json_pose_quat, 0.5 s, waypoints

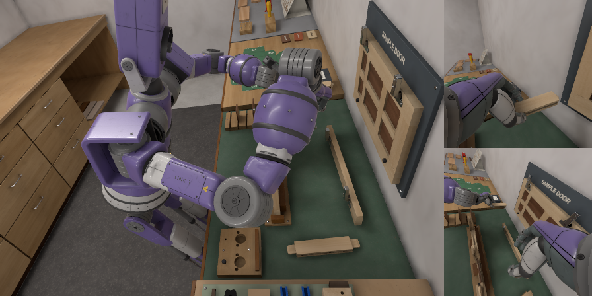R 470 -48 407, -25 8 -96, 72 69 -13, 43, tips 15 18 124, 24 76 126, 6 76 125, -10 40 66. L 532 374 224, 61 3 -79, -23 -95 -22, 22, tips 15 -26 124, 24 -64 125, 6 -63 125, -10 -43 56. Base. Camera 395 -691 908, -18 72 -67, 98 7 -19
{"right": {"position": [0.470, -0.048, 0.407], "rotation": [0.133, -0.396, -0.908, 0.015], "gripper": 0.043, "thumb": [0.015, 0.018, 0.124], "index": [0.024, 0.076, 0.126], "middle": [0.006, 0.076, 0.125], "ring": [-0.010, 0.040, 0.066]}, "left": {"position": [0.532, 0.374, 0.224], "rotation": [0.065, -0.934, 0.148, -0.317], "gripper": 0.022, "thumb": [0.015, -0.026, 0.124], "index": [0.024, -0.064, 0.125], "middle": [0.006, -0.063, 0.125], "ring": [-0.010, -0.043, 0.056]}, "base": [0.000, 0.000, 0.000]}

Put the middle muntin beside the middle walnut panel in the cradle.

{"right": {"position": [0.458, -0.042, 0.377], "rotation": [0.154, -0.384, -0.910, 0.031], "thumb": [0.015, 0.017, 0.124], "index": [0.024, 0.075, 0.126]}, "left": {"position": [0.474, 0.245, 0.299], "rotation": [0.276, -0.831, 0.326, -0.357], "gripper": 0.008, "thumb": [0.018, -0.052, 0.116], "index": [0.022, -0.049, 0.121], "middle": [0.005, -0.052, 0.120]}}
